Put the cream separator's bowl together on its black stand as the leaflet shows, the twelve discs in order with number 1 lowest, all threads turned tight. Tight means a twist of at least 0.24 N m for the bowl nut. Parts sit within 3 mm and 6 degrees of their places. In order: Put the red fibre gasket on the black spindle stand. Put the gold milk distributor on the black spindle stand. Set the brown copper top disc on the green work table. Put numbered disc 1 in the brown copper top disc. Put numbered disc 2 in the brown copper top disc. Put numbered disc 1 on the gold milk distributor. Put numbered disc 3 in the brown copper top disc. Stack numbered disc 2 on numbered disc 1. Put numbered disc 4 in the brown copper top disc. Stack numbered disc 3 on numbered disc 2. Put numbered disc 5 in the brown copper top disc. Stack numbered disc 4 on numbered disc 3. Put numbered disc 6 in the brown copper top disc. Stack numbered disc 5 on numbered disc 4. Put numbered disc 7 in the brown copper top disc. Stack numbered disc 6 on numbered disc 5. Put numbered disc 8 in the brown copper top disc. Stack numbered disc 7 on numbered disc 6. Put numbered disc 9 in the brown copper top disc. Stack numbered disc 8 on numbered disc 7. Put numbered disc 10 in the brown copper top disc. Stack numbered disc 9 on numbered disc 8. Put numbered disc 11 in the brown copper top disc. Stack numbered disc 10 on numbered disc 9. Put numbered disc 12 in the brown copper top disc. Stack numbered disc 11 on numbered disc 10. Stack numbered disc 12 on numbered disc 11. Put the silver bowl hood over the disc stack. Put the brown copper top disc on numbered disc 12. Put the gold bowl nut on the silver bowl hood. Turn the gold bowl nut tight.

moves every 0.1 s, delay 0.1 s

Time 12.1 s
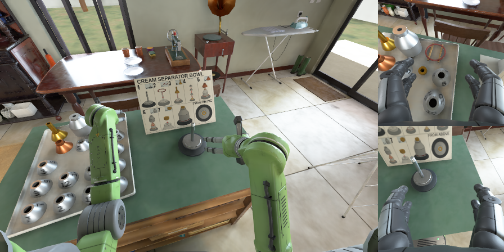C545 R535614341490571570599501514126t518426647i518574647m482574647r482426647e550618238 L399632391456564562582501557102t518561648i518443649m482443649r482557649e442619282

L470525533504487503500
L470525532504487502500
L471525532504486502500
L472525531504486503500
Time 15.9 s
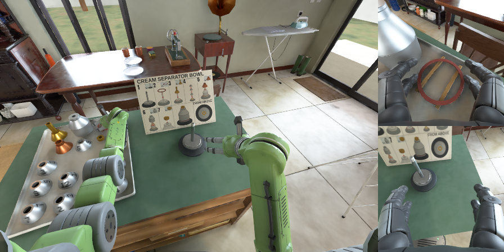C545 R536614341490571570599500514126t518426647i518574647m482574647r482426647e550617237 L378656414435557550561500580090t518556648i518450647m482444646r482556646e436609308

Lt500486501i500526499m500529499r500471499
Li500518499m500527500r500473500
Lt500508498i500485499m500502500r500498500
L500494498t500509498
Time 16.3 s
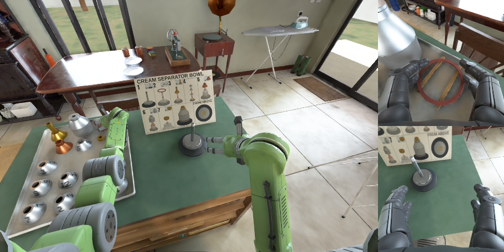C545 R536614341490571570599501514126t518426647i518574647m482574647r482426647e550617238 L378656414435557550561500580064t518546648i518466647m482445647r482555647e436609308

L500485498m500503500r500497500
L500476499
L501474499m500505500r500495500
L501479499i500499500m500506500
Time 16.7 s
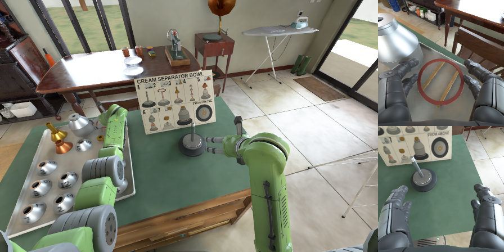C545 R536614341490571570599500514126t518426647i518574647m482574647r482426647e550617237 L378648413435557550561500579089t518553646i518448646m482444646r482556646e436608307

Lr500494500
Lm500506501r500493501
Lm500507501
Lr500492501
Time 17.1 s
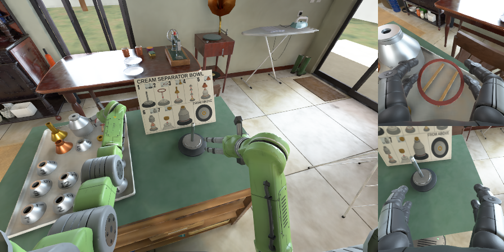C545 R536614341490571570599500514126t518426647i518574647m482574647r482426647e550617237 L378647414435558550561500579090t518553646i518447646m482444646r482556646e436608307

Lm500508501r500492501
L501498498m500509501r500491501
L501497498
L501497498m500510501r500491501
Lr500490501
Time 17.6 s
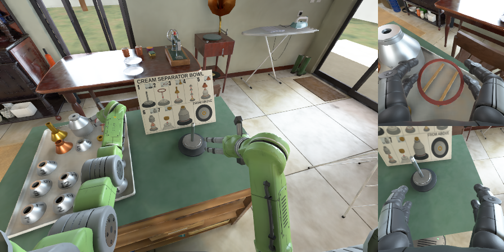C545 R536614341490571570599500514126t518426647i518574647m482574647r482426647e550617237 L379646413435558550561500580090t518553646i518447646m482444646r482555646e436608307

Lm500510501
Lm500511501r500489501
L501498499
L501493499m500512501r500488501
L501486499
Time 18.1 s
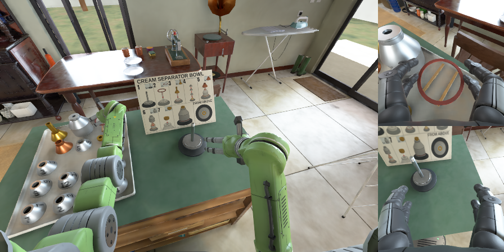C545 R536614341490571570599500514126t518426647i518574647m482574647r482426647e550617237 L379646413435558550561500580090t518553646i518447646m482445646r482555646e436608306

L500477499r500487501
L500473498m500513501
L500475498r500487501
L501482498m500514501r500486501
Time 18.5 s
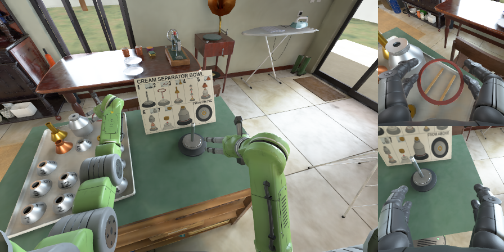C545 R536614341490571570599500514126t518426647i518574647m482574647r482426647e550617237 L379636413435557550561500579090t518553646i518447646m482445646r482555646e436605307

L501489499
Lm500515501r500485501
hold
hold
Lm500516500r500484500
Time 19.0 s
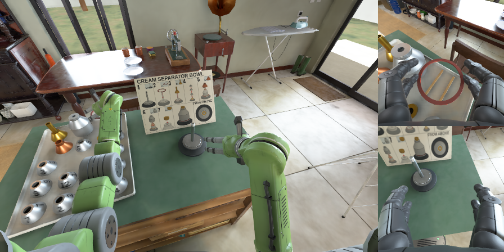C545 R536614341490571570599500514126t518426647i518574647m482574647r482426647e550617237 L379634413435558550561500579090t518553646i518447646m482445646r482555646e436604307

R501497499 L500497499
R501491499e500492501 L500490499m500517500e500490501
R500482499e500483501 L501481499r500483500e500482501
R500476498e500477501 L501474498e500476500
R501475498e500476501 L501475498m500518500e500476501
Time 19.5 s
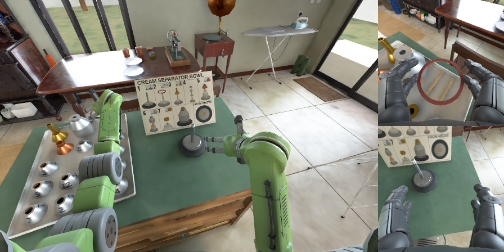C545 R535613341490571570599501514126t518426647i518574647m482574647r482426647e550616238 L379633413435557550561500579090t518553646i518447646m482445646r482555646e436603307

R501477499e500477501 L500476498r500482500e500476501
R501484499e500482499 L500483499e500480501
R500493499 Lm500519500
Lr500481500
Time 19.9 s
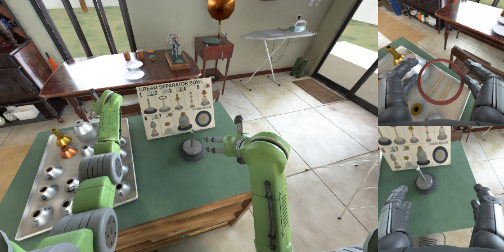C545 R536614341490571570599500514126t518426647i518574647m482574647r482426647e550617237 L379634413435557550561500580090t518553646i518447646m482445646r482555646e436604307

L501499499
Lm500520500r500480500
hold
hold
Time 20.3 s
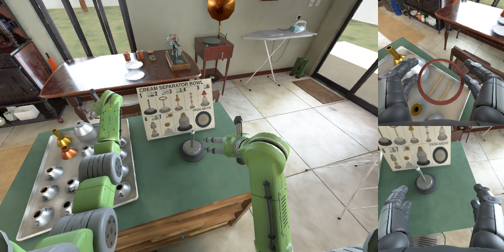C545 R535614341490571570599500514126t518426647i518574647m482574647r482426647e550617237 L379634413435557550561500579090t518553646i518447646m482445646r482555646e436604307

Lm500521500r500479500 B500501501
B499508507
Lr500478500 B497520517
Lm500522500 B495533528
B493545538
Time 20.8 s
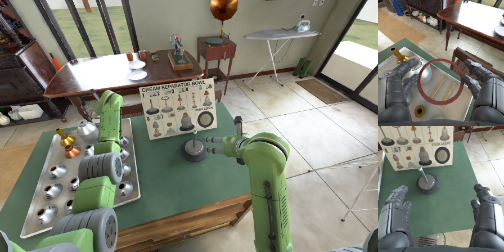C545 R534615341489571570599501514126t518426647i518574647m482574647r482426647e545617237 L377633413434557549561501580090t518553646i518447646m482445646r482555646e430604305

Lr500477500 B492553545
Lm500523500 B491557548
B491556548
Lr500476500 B491552545
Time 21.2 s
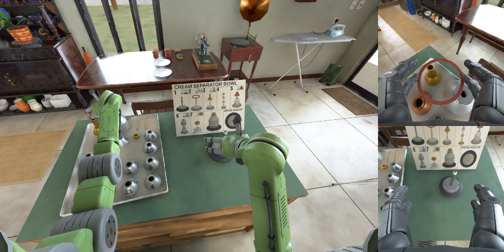C545 R536614341490571570599500514126t518426647i518574647m482574647r482426647e548617237 L379634413435558549561500580090t518553646i518447646m482445646r482555646e433604305

Lm500524500 B493545538
B495534529
B497522519
Lm500525500r500475500
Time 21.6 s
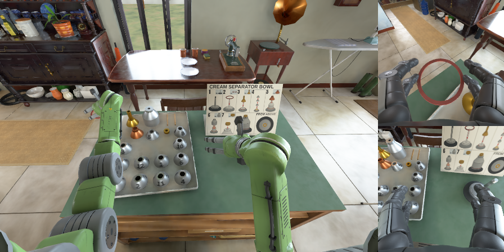C545 R537614341490571570599500514126t518426647i518574647m482574647r482426647e551617238 L380634413435558550561500579090t518553646i518447646m482445646r482555646e438604307

hold
hold
Lm500526500r500474500
hold
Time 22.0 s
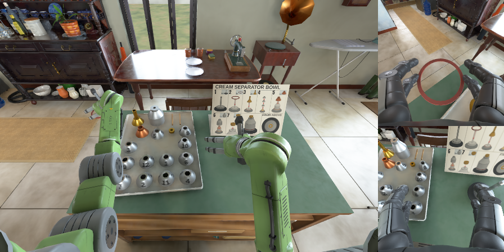C545 R535614341490571570599501514126t518426647i518574647m482574647r482426647e549617237 L379633413435557550561500579090t518553646i518447646m482445646r482555646e435604307

hold
Lm500527499r500474499
Lr500473499
hold
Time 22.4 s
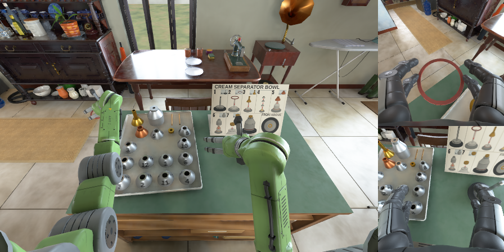C545 R536614341490571570599500514126t518426647i518574647m482574647r482426647e551617238 L379634413435558550561500580090t518553646i518447646m482445646r482555647e437604307

hold
Lm500528499
Lr500472499
hold
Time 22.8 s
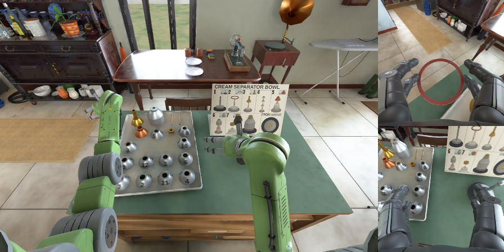C545 R535614341490571570599501514126t518426647i518574647m482574647r482426647e550617237 L379633413435557550561500580090t518553646i518447646m482445646r482555647e436604307

hold
R500492499 L507499497500501500500m500529498
R501482499e498497513 L518498495500504500500r500471498
R504469501e496496527 L533497492500507500500
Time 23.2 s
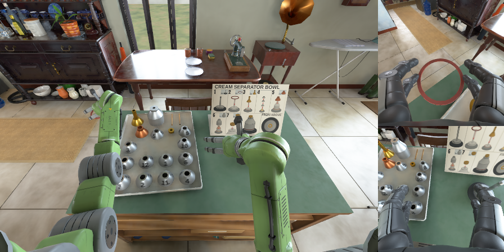C545 R535612341490571570599501514126t518426647i518574647m482574647r482426647e550617239 L381634413436558550562500579090t518553646i518447646m482445646r482555647e438606305

R509457505e495493542 L545496489500509500500m500530498
R519460515500504500500e497491550 L554496487500510500500
R530473525500508500500e500493550 L556497487500511500500r500470498
R538487533500511500500e504496546 L557498488500511500500
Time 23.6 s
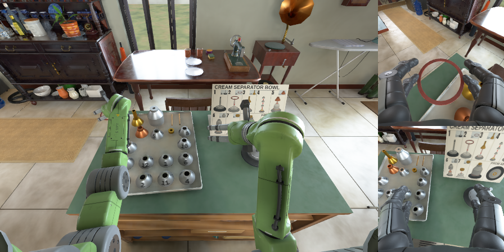C545 R540598346492571570599501511126t518426647i518574647m482574647r482426647e549614258 L399633409443557558571500570090t518553646i518447646m482446646r482555647e445613296

R541494536500511500500e507498542 L557497488500511500500m500531498e511508489
R542498537500511500500e509496536 L557496488500512500500r500469498
R543499536501511499500e511495532 L557496487500512500500
R544500533501512499500e511495527 L557497486500512500500r500469497
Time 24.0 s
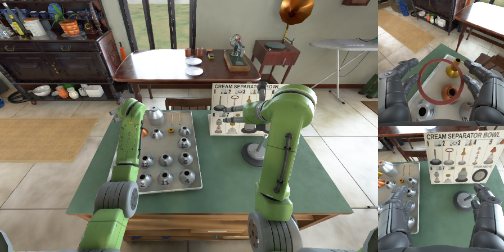C545 R557595361502572570600501496126t518426647i518574647m482574647r482426647e553612272 L422631404453557567582500557090t518553646i518447646m482446646r482555647e452617286

R546501530501512499500e512495524 L557497487500511500500m500532498
R549503524501513500500 L557497487500511500500r500468497
R552507516501514500500 L557498488500512500500
R553509505502514499500 L557496488500512500500
